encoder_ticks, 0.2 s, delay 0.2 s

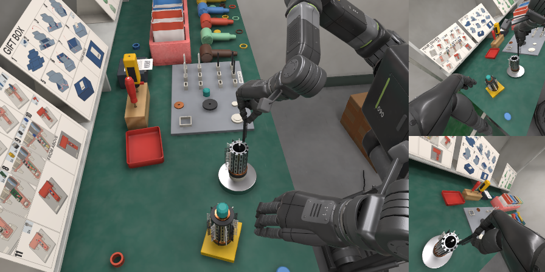R joints 126 3 -105 87 -89 104 -58, 467 -6 244, 6 -6 -100, 68 -72 9, 0, tips 15 39 124, 17 51 126, 6 45 63, -10 43 56, -22 42 51. L joints 94 64 -45 88 101 -100 4, 436 351 333, -9 -15 -98, -86 50 0, 96, tips 15 12 123, 21 -106 124, 4 -106 125, -13 -107 122, -28 -104 102. Torso joints 321. Base. Camera 594 593 840, -1 -67 -74, -100 6 -3
3485,2082,855,3043,1034,3235,1386,0,15,39,124,17,51,126,6,45,63,-10,43,56,-22,42,51,3117,2772,1533,3048,3198,906,2090,96,15,12,123,21,-106,124,4,-106,125,-13,-107,122,-28,-104,102,321,0,0,2048

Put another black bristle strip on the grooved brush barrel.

3477,2081,850,3050,1029,3229,1396,0,16,51,120,19,39,121,6,45,63,-10,43,56,-22,42,51,3117,2772,1533,3048,3198,906,2090,96,15,12,123,21,-106,124,4,-106,125,-13,-107,122,-28,-104,102,321,0,0,2048
